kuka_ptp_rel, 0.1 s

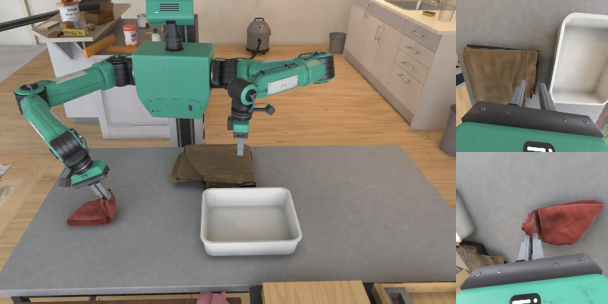R joints 92 32 -93 78 -70 75 -144, 688 -112 80, -4 38 -93, 12 -92 -38, 4. L joints 122 58 -111 110 108 -90 -41, 527 311 182, 0 0 -100, 100 0 0, 29. Torso joints 507. Base. Camera 1509 338 815, -83 -6 -55, -8 100 1

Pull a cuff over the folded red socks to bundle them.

R: PTP_REL {A1 -0.93, A2 0.93, A3 0.95, A4 -0.43, A5 1.40, A6 -0.21, A7 -1.34}
R: GRIP(3.7)
